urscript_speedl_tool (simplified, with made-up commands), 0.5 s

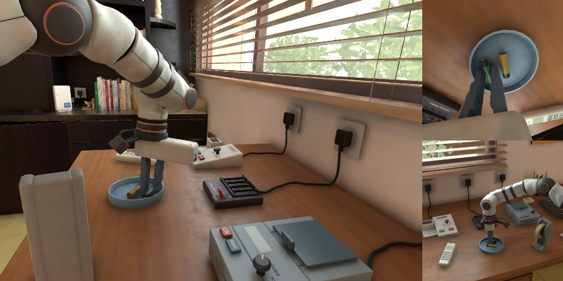R -132 262 531, -8 99 -6, -97 -7 21, 17. Camera 283, 1 27 96, 100 -4 0

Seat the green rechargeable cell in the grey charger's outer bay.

speedl(in_tool([0.003, 0.001, -0.014, 0.00, 0.00, 0.00]), a=5)
rq_move(255)
